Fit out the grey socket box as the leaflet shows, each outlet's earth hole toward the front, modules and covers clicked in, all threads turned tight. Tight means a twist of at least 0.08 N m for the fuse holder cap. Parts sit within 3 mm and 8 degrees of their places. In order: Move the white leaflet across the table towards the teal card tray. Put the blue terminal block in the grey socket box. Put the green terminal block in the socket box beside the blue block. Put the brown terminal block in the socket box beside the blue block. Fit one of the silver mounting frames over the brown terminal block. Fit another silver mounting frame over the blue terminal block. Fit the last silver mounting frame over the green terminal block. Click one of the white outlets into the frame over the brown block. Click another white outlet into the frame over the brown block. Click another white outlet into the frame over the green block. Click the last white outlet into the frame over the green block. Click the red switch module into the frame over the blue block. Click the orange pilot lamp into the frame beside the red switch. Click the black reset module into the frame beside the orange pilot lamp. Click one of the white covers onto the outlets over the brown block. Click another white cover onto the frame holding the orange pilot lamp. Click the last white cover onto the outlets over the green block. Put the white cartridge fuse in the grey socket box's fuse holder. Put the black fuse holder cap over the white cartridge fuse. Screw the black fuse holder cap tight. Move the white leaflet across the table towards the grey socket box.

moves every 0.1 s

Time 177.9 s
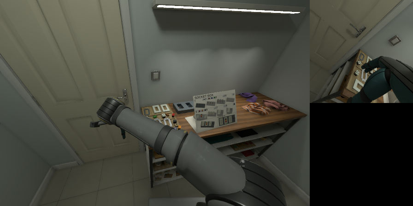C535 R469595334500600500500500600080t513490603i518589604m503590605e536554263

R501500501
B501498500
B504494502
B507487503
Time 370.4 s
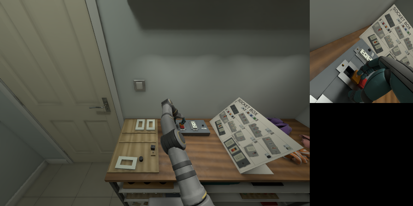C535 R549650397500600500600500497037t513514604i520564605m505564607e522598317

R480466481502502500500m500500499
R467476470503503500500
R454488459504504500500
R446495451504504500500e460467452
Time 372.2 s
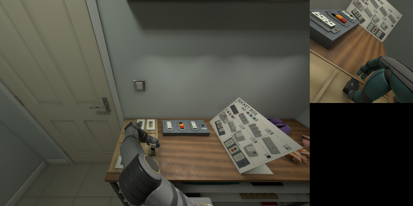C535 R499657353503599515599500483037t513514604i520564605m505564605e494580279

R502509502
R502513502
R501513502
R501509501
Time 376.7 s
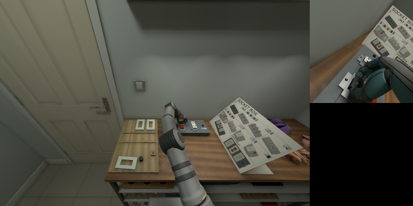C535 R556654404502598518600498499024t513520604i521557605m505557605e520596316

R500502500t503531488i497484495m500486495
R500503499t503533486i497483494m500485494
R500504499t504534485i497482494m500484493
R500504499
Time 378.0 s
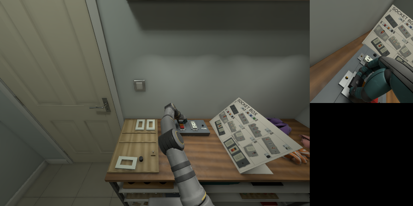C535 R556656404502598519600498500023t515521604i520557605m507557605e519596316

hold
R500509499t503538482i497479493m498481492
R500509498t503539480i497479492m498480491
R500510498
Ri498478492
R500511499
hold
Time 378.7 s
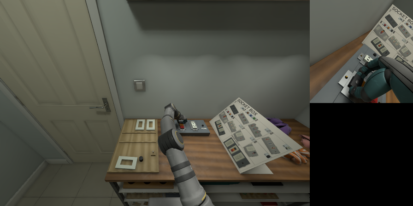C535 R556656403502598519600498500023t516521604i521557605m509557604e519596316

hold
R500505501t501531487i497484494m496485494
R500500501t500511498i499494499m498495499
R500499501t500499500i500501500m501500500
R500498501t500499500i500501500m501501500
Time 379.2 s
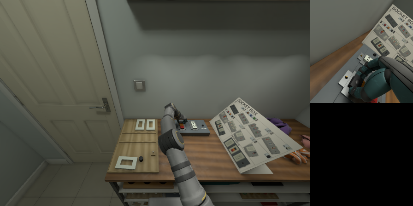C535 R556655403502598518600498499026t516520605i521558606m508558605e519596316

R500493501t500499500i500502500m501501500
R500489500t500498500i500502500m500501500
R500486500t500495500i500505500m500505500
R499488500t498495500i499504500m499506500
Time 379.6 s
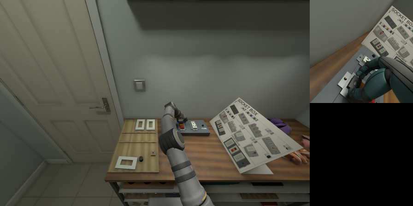C535 R556653403502598518600498499031t516517605i521561606m509561605e520595315

R492492501499500501500t498497500m497503500
R485496502498500502500t498500500
R483500502m498499500
R487504501498500501500t499501500
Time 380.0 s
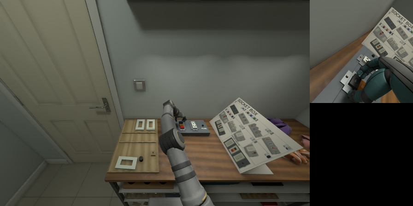C535 R553651403501599516600499499037t514514605i520564606m507564605e520595316

R493508500m499500500
R498512499
R500513499
R500514499
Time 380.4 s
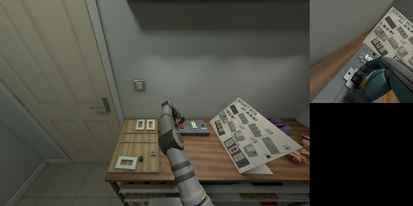C535 R550652404501599516600499499036t513515605i520564606m506563603e519597316

Rm499501503
R499513500499500502500
Rm499502504
hold
Rm499503504
R499512500
R499510500i499501500m498504505
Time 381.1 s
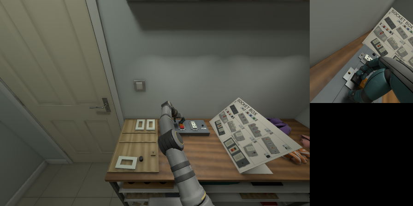C535 R550652404502599516600498500035t513515605i520563605m506562603e519597317

R499506500
R500502500m498505505
R501497500
R504493500i501500500
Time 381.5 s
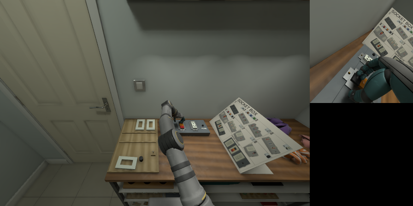C535 R550651403501599515600499500036t513515605i519564605m505563607e519596316

R506491500
R506491500m500502500
Rm501498498
Rm501497497
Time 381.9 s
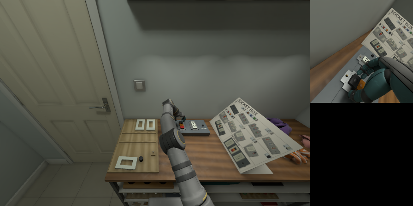C535 R551649403500599515600500500038t513515605i520564605m504567608e520595316

hold
hold
R501501502496500500500
R501503503492500500500
R501504505489500500500
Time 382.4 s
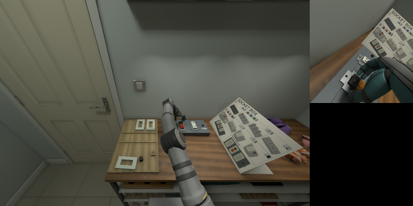C535 R551649404500599511600500500036t513515605i520564605m505564605e522597317

R501506504489500500500
R501506501491500501500e535546517
R502507499e522530508
R500507498e510514503
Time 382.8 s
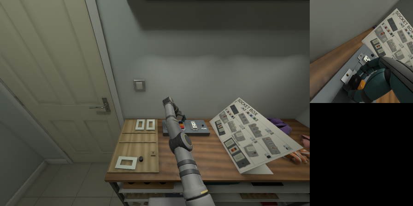C535 R552651404500600501600500499036t513515605i520564605m505564605e533611323

R500506499e503505501
R501505500e503503501
R501506501i499499500
R501508501
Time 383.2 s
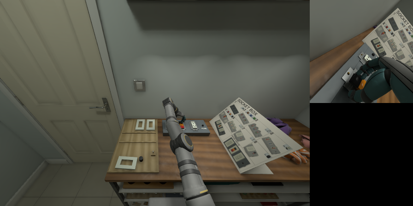C535 R552652404500600500600500500036t513515605i521564605m505564605e534613324

R501509501
R501510500
R500510501
R500508501m501499500
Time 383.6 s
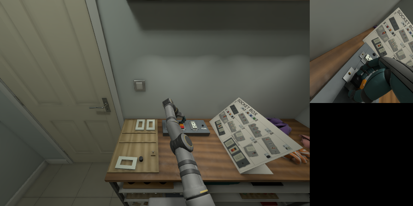C535 R552654404501600500600499500036t513515605i520564605m505564605e534613324

R500509501
Ri499499500
Ri499499500
hold
Rm500500501
Ri499499501
hold
R499502500m501501502
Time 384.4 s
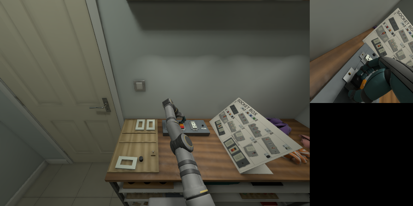C535 R552654405501600501600499500036t513515605i520564605m505563605e534614324

R500494499
R500486497e486478494
R501478492500500501500i500499500e475461489
R501479490i501500500m499500499
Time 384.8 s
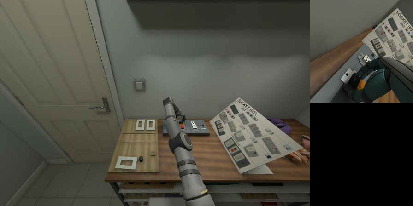C535 R552650403500600500600500499036t513515605i519563606m506564606e531608322

hold
hold
R501499500
hold
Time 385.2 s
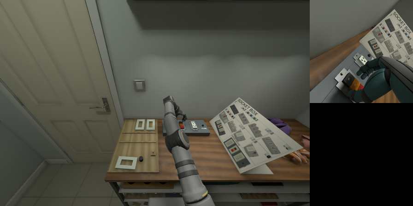C535 R552647401500600500600500500036t513515605i520563606m505564605e527602320

hold
B500504500
B500513500
B500526500
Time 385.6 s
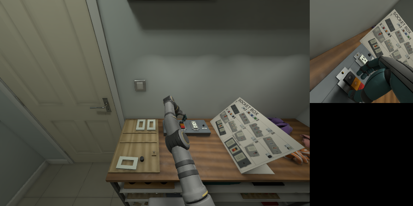C535 R552647401500600500600500500036t513515605i520563606m505564605e526602320

B500538500
B501549500
B501557501
B501564501
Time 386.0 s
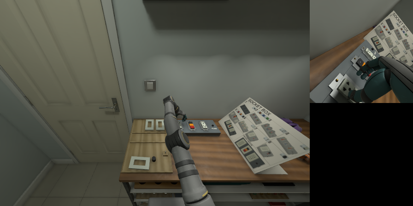C535 R552647401500600500600500500036t513515605i520563606m505564605e530602320

B501569501
B501571500
B500569500
B500565500
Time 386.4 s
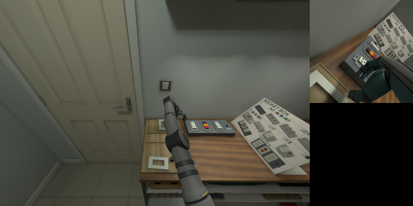C535 R552647401500600500600500500036t513515605i520563606m505564605e531602320

B501560501
B501552500
B500542500
B500530500
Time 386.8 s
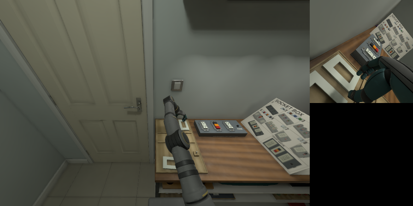C535 R553647401500600500600500500036t513515605i520563606m505564605e530602320

B500518500
hold
hold
hold
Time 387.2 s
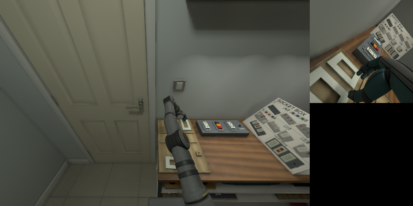C535 R553647401500600500600500500036t513515605i520563606m505564605e527602320

hold
hold
hold
hold
R511494503503500500500t500496500i500505500m500504500
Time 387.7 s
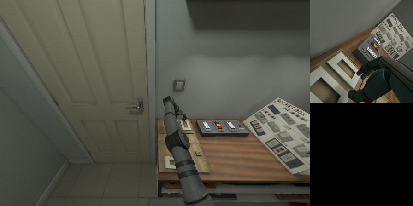C535 R552647401500600500600500500036t513515605i520563606m505564605e527602320

R522492507506500500500t500490500i500511500m500510500
R538504513510500500500t500485500i500515500m500514500
R545522515512500500500t500483500i500516500m500516500
R537536513510500500500
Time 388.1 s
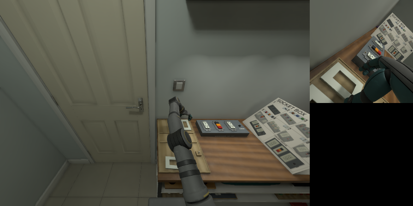C535 R564650406500599511600500500070t513498605i520581606m505580606e529600320

R523539508i500506499
R509533503503500500500
R503523501
R501512500
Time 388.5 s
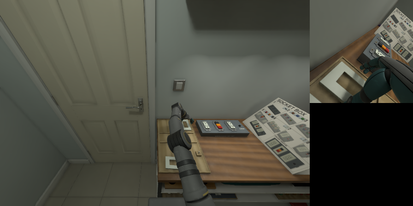C535 R568660407500599515600500499077t513494605i520584605m505584606e530603321

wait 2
R500500500
hold
R500501500
R501505501
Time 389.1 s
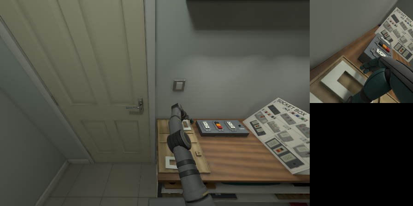C535 R568661407500599515600500499077t513494605i520584605m505584606e529604321

R501509501
R501513501
R500513501
R500509500
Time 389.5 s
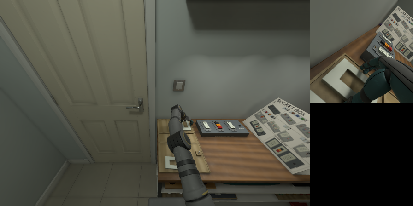C535 R568664408500599515600500499077t513494605i520584605m505584606e530606322

R500505500
hold
R501501500500499500500
hold
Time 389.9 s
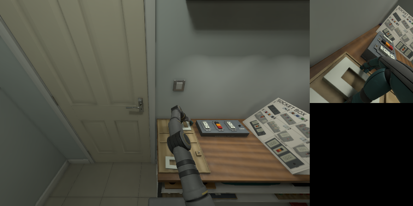C535 R568666408500599515600500500077t513494605i520584605m505584605e530606322

hold
hold
Rt500502500i500497500m500498500
R501502500t500505500i500495500m500495500
Ri500495500
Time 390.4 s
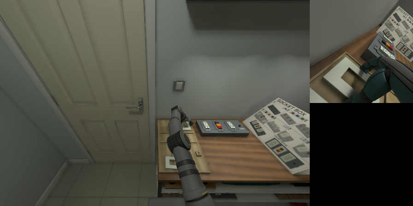C535 R568666408500599515600500500071t513498605i520580605m505583605e529606322

R500501500t500504500i500495500m500495500
Ri500495500m500494500
Rt500499500i500501500
R501495500i500501500m500494500
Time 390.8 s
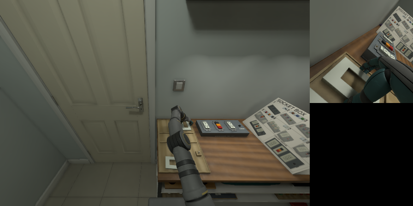C535 R568666408500599515600500500069t513498604i520579605m505579605e529606322

R504487499m500494501
R516472496t500502500i500499500m500500501
R531460491t500511501i499495500m500498500
R551454485t500520501i499491501m500494499
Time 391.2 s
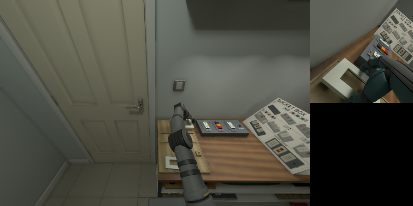C535 R574657406500599515600500500066t513499605i520578605m505578605e531602321

R567458480t500523500i499489501m500489499
R575470478
R573484479i500489500m500488499
R558502483t501521500
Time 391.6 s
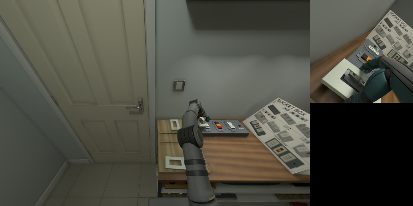C535 R598647399500599515600500500064t512500605i520577605m506577605e539593318

R540513488
R521515493
hold
hold
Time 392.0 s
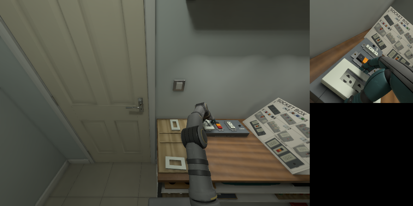C535 R605651397500599515600500500064t513500605i520577605m506577605e543593319

hold
R500500500
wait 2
R501501500503501499500
R501502500506501499500
R501505500507502498500t502522500m499489499
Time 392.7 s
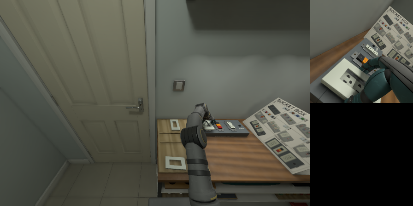C535 R606652397501598517600499500064t513500605i520577605m506577605e542592318

R501507500506501499500
R501509500503501499500
R501510500
R500509500
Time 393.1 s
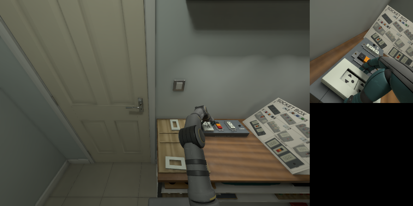C535 R606655397502597522600498498064t513500605i520577605m505577605e540592318

R500507500
R500504500
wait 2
Rt500511501i499495501m500494500
R500500500t499500500i500500501m500500501
R500499500t500499500i500501500m500501500
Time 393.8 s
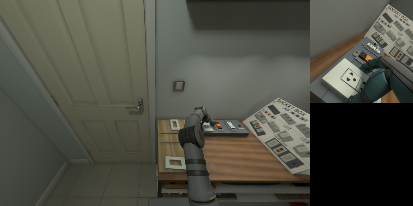C535 R606656397502597522600498498067t513499605i520578606m505578606e540593319

R500498500t500499500i500501500m500502500
R500493500t500498500i500502499
R500489500t500498501i500503500m500503500
R501488500500497500500t500498500
